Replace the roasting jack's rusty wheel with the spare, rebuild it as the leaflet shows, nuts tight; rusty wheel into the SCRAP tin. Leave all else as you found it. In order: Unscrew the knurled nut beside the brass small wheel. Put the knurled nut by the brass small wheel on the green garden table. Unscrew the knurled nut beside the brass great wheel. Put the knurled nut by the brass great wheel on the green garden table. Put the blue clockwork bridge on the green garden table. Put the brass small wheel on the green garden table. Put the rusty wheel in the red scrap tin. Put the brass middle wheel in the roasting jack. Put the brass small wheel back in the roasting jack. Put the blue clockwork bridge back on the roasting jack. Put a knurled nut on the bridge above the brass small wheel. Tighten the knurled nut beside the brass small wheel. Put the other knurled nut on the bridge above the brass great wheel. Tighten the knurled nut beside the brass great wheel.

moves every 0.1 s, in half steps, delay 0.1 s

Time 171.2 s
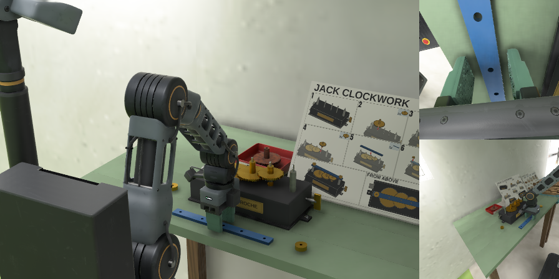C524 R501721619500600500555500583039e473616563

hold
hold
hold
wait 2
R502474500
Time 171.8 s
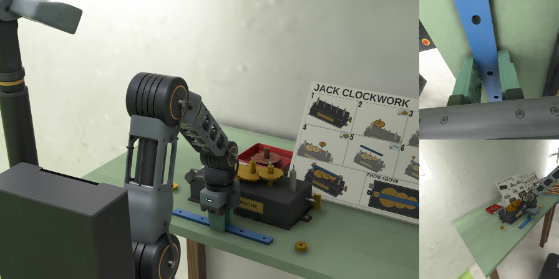C524 R501722619500600500555500583024e473616564

R503444505
R512418517
R521404532
R532404546
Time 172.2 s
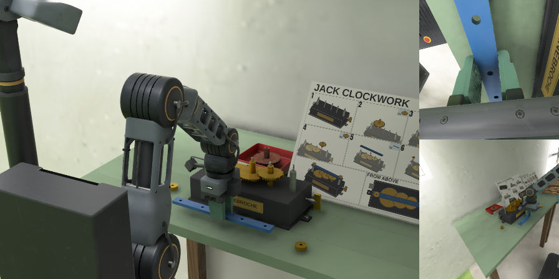C524 R502712621500600500555500583024e471615559

R540412558
R546424568
R549434573
R551448573
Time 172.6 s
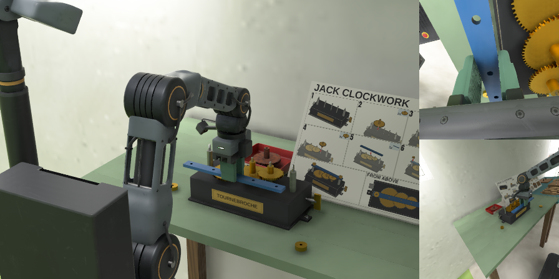C524 R510692633500600499555501583024e473616563

R548462568
R533480551
R520496529
R509500512
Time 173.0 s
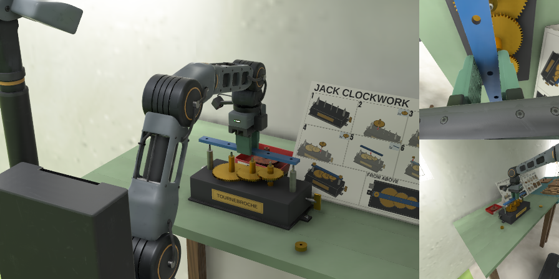C524 R520683647500600499555501583024e480621575

R503500503
hold
hold
hold
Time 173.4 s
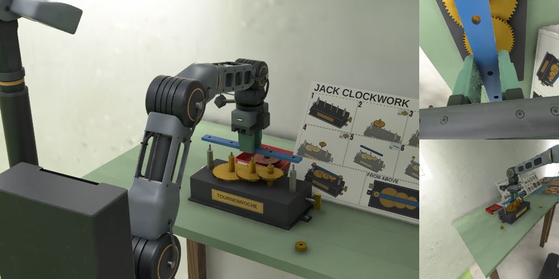C524 R521684649500600500555500583024e481622576

R499504498
R499508496
R499510496
R500510498
R500510500
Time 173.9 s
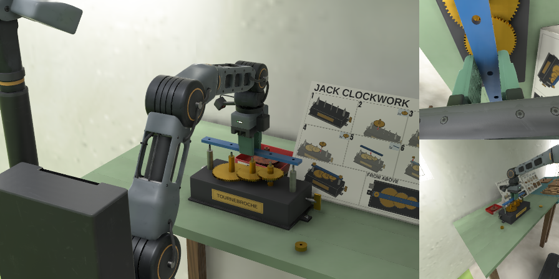C524 R521685648500600500555500583024e481622576

R500512500
R500512500
R500510500
R500510500
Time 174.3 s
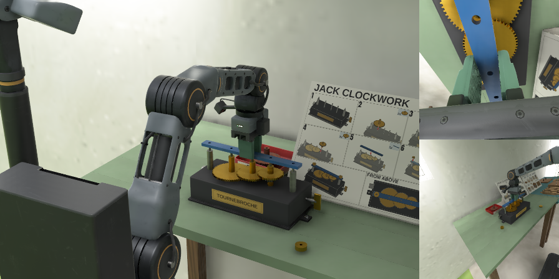C524 R521688649500600500555500583024e481622576

R500510500
R500510500
R500510498
R500510498
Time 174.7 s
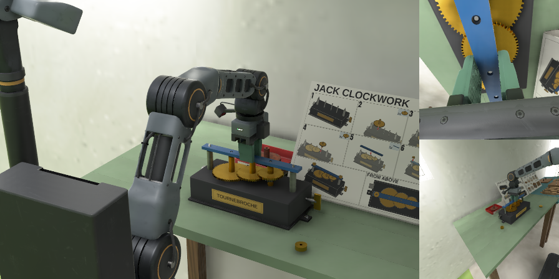C524 R521690649500600500555500583024e481623577

R500506500
hold
hold
R500502500
R500502500500500500520
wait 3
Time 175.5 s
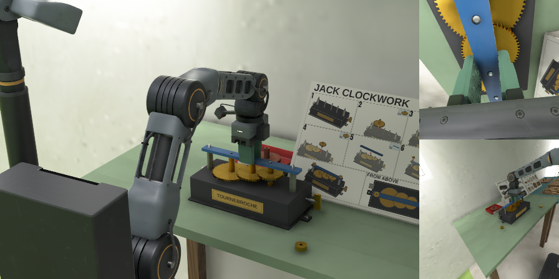C524 R521691649500600500555500583024e481623577

hold
hold
hold
hold
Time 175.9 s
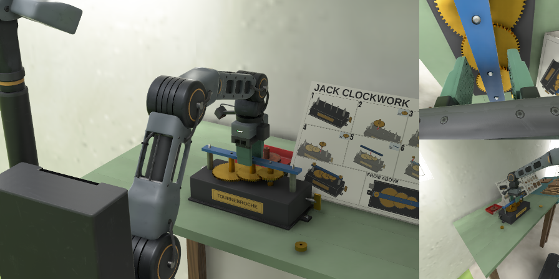C524 R521691649500600500555500583044e481623577

R500498498
R504480493502502499500
R510462482505502497500
R525470454515502489500
R539490429525502481500
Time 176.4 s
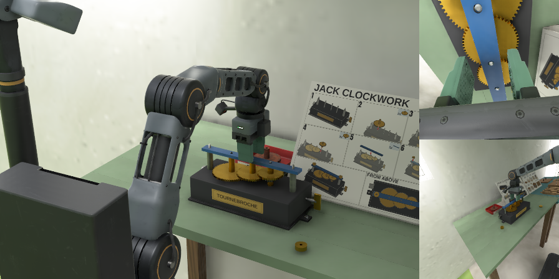C524 R522687647501600502556498583044e480621574

R547506412531498474500
R550518407527494471500
R549530404516494477500
R545538404502496484500
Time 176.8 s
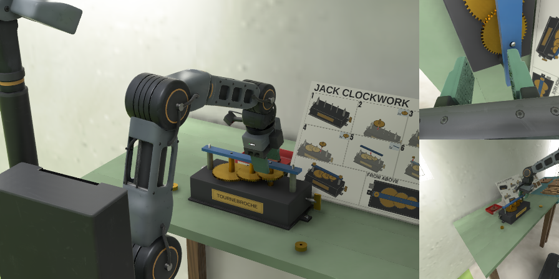C524 R532687629517596522552472581044e473615556

R542548405491498494500
R540554407483498504500
R537564410476496517500
R532572415471494526500
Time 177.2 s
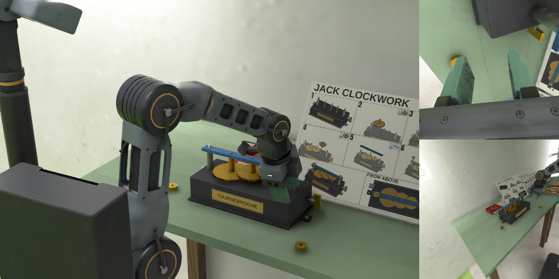C524 R541697609522596520549472583044e471614551

R526574432473496529500
R518572451480500524500
R509554471488500516500
R503532488
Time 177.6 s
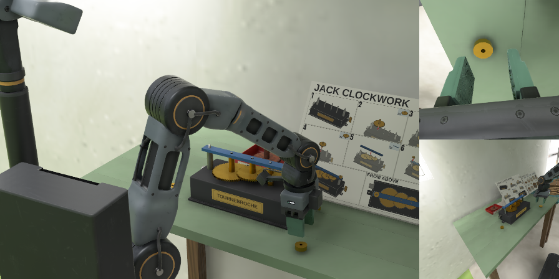C524 R547711594503600503550496587044e484617556

hold
hold
hold
R500516502
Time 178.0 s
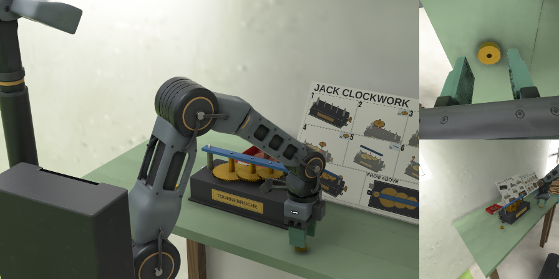C524 R547715592500600500549500587044e487618558

R497530503500500500460
R495534503500500502460
R498528501500502500460
R500518500
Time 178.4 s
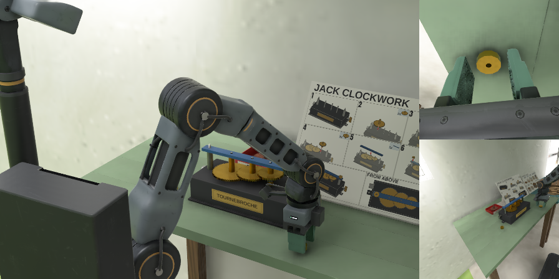C524 R546720593500600500549500587044e489619559

R500506498500500500461
hold
R500502500
hold
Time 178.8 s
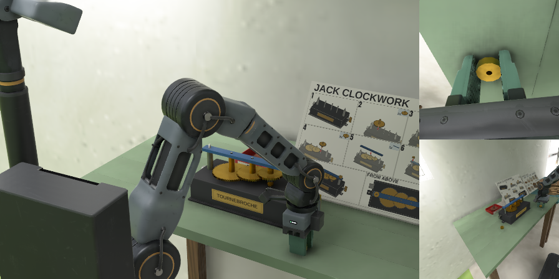C524 R546722593500600500550500587026e490620560

hold
R501478504500498500500
R500452510500492500500
R500430527500474500500
R500420545500456500500
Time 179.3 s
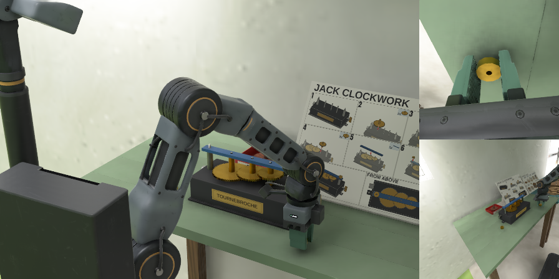C524 R546717594500600500547500588026e488619558

R501418560500444500500
R501420566500438500500
R500426570500436500500
R500430572500436500500
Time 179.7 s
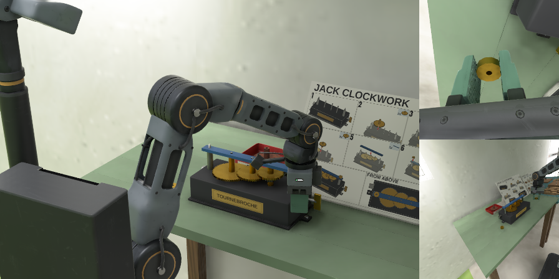C524 R546699606500600500510500600026e484618559

R501434576500436500500
R502440580500438500500
R500458578500450500500
R501478568500464500500
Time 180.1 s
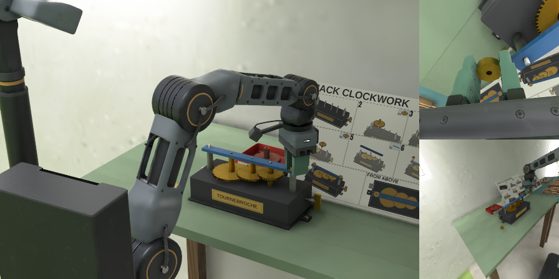C524 R546683622500600500462500592026e486620566

R500498543502480500500
R500512518502492500500
hold
hold
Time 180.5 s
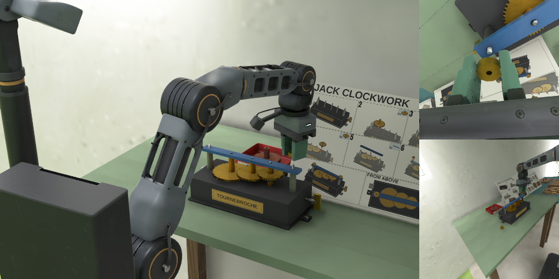C524 R546681632500600500446500584026e489623571

hold
hold
hold
R498512500
R498522500
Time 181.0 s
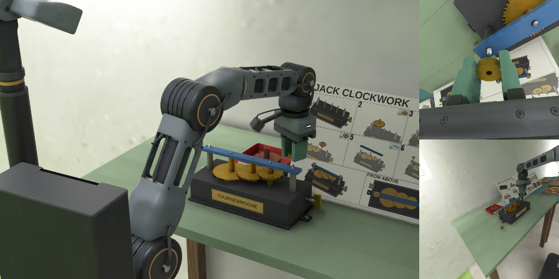C524 R546682632500600500446500584026e489623571

R498524500
R500520500
R500518500
R500518500
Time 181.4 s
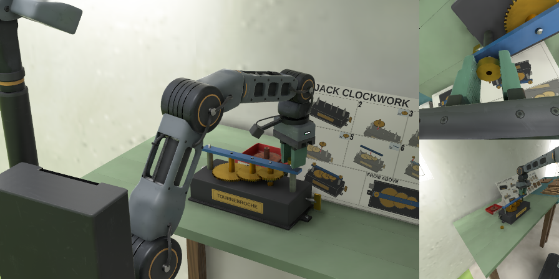C524 R546686632500600500446500584026e489623572

R500512498
R500506500
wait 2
R500504498500546500500
R500504498500594500500
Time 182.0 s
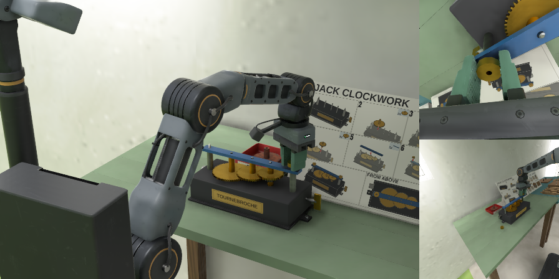C524 R546688632500600500446500584026e490623572

R500504498500610500500
R500504498500610500500
R500504498500612502500
R500504498500612502500
